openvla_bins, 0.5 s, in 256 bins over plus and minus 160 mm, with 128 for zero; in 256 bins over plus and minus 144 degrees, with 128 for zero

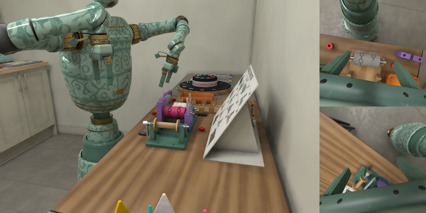R -202 -97 869, 3 95 30, -55 -24 80, 110. L 27 -134 1375, -29 87 39, 34 -29 89, 102. Base. Camera 424, -3 -95 -30

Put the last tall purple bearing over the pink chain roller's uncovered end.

128 128 128 128 128 128 255 157 128 214 129 129 130 237 128 128 128
